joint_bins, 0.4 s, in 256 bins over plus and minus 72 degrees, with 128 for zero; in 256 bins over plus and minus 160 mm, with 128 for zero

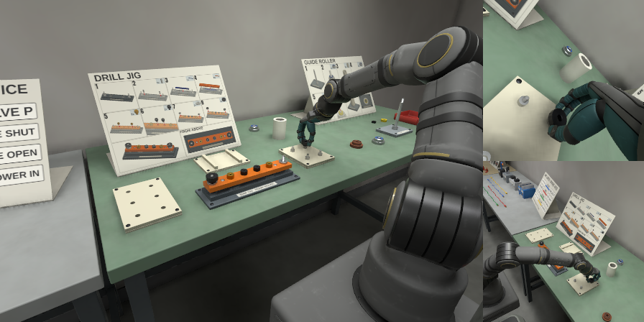R joints 66 36 45 90 -23 29 -7, 542 -245 37, 0 0 -100, 98 -19 0, 24, tips 12 21 104, 20 57 105, 5 57 105. Torso joints 431. Base. Camera -49 383 369, 76 -48 -44, -53 -85 0

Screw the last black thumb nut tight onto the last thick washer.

132 123 134 125 133 137 124 28 128 128 128 128 128 128 128 128 128 128 128 128 128
